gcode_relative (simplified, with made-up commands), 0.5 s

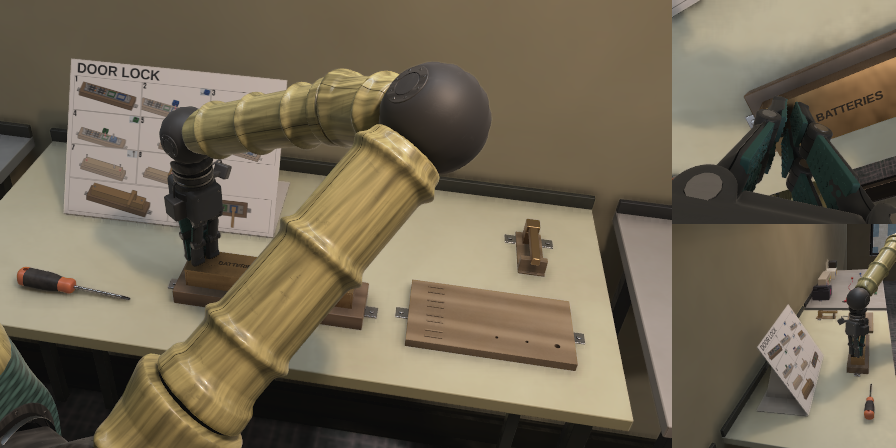R 617 -81 85, 2 -1 -100, -53 -85 0, 8. Base. Camera -261 -536 910, 76 19 -62, 28 -96 5

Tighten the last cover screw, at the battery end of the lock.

G91 G1 X-4.0 Y-3.3 Z-0.8 A0.4 B-0.1 C-27.2 S0.0
